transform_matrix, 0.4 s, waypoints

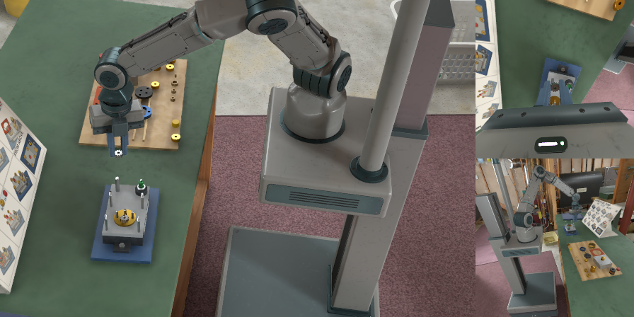R 497 217 152, 0 0 -100, -91 -41 0, 16. Base. Camera 194 1416 1286, 2 -73 -68, -99 -10 8
matrix: 0.410 -0.912 0.002 0.497 -0.912 -0.410 0.002 0.217 -0.001 -0.003 -1.000 0.152; gripper: 0.016
base: 0.000 0.000 0.000

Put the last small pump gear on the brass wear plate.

matrix: 0.164 -0.986 0.004 0.467 -0.986 -0.164 0.000 0.302 0.001 -0.004 -1.000 0.123; gripper: 0.014
